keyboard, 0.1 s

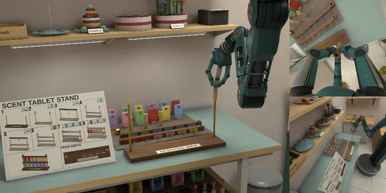R 298 397 1528, -16 98 11, 74 19 -65, 12, tips 0 -14 152, 12 7 152, -12 7 152. Base. Camera 667, -1 28 96, 100 3 0

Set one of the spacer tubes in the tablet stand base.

> f16 k2 j3 x12
